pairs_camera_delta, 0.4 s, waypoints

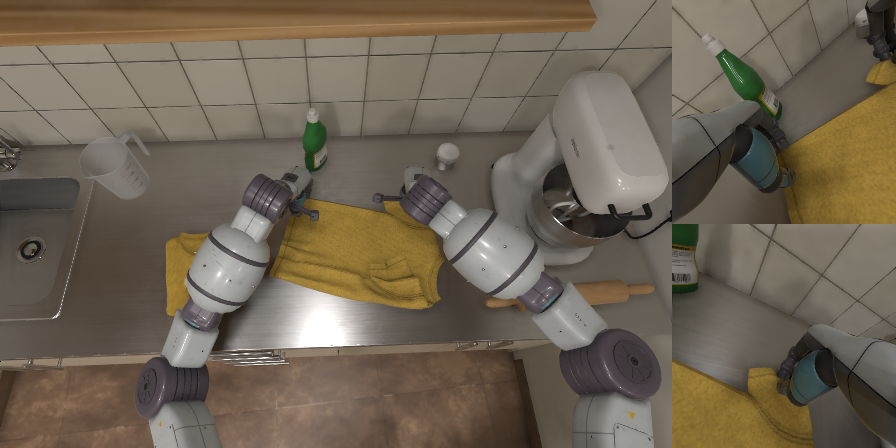R 196 -64 1030, 0 42 91, 26 -88 40, 0, tips 22 52 151, 29 70 154, 6 65 152. L -96 -59 1022, 0 41 91, -22 89 -41, 37, tips 21 -29 153, 30 -87 154, 6 -87 155. Camera 941, 0 -41 -91

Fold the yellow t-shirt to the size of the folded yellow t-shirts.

R: rotation rx=-0.1 ry=-0.1 rz=+0.1 thumb thumb_x=+3 thumb_y=+23 thumb_z=-10 index index_x=+0 index_y=-19 index_z=-7 middle middle_x=+0 middle_y=-4 middle_z=-2 | L: position x=+2 y=+0 z=+8 rotation rx=+0.0 ry=-0.2 rz=-0.4 thumb thumb_x=+0 thumb_y=+0 thumb_z=+0 index index_x=+0 index_y=+0 index_z=+0 middle middle_x=+0 middle_y=+0 middle_z=+0
